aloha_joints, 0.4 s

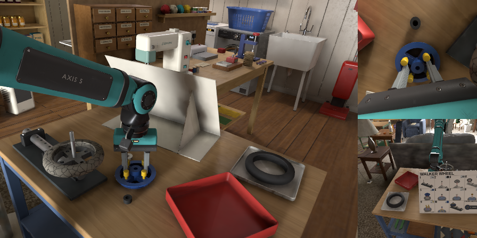R joints -23 -5 121 0 64 -45, 532 197 30, 0 -1 -100, -93 37 0, 45. Camera 337 -352 488, 45 77 -45, 88 -47 7
[-0.398, -0.079, 2.106, -0.006, 1.118, -0.791, 0.41]

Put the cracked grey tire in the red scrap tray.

[-0.411, -0.133, 2.043, -0.002, 1.235, -0.740, 0.35]
